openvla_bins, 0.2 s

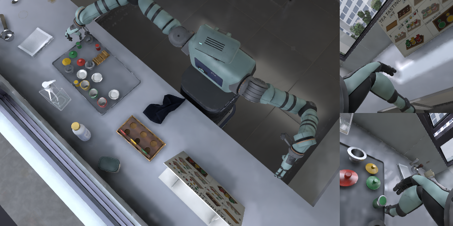R -548 -433 1630, -2 34 94, -99 10 -6, 41, tips 13 13 105, 18 66 106, 4 66 105. L 524 253 1336, -2 34 94, 40 -86 32, 81, tips 13 10 103, 18 -89 104, 3 -89 105. Base. Camera 1479, 2 -34 -94

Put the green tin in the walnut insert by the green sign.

128 139 138 128 128 128 129 128 128 128 128 128 128 128 128 128 128 128 128 128 128 128 255 128 128 128 128 128 128 128 128 128 128 128 128
